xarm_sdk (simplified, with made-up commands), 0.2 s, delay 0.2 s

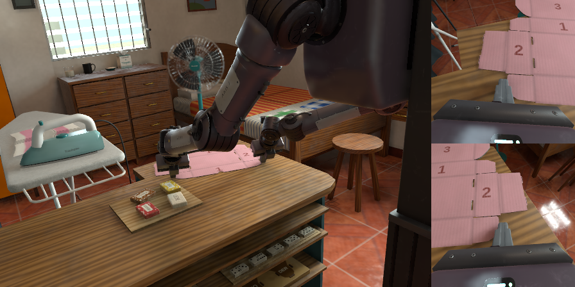R 579 -126 16, 56 -24 -79, -35 -94 3, 0. L 704 203 16, 59 -19 -79, -35 -94 -4, 0. Base. Camera -380 660 553, 80 -48 -35, -54 -84 -9
right.set_servo_cartesian([578.7, -126.1, 15.7, 177.7, -37.6, -19.2])
right.set_gripper_position(0)
left.set_servo_cartesian([704.2, 203.2, 15.7, -177.3, -37.9, -22.0])
left.set_gripper_position(0)
base.move(0.0, 0.0, 0.0)

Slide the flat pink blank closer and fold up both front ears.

right.set_servo_cartesian([536.9, -181.3, 15.1, 177.7, -35.7, -14.7])
right.set_gripper_position(4)
left.set_servo_cartesian([633.2, 154.7, 16.1, -177.3, -35.8, -17.5])
left.set_gripper_position(2)
base.move(-0.1, -0.1, 0.0)
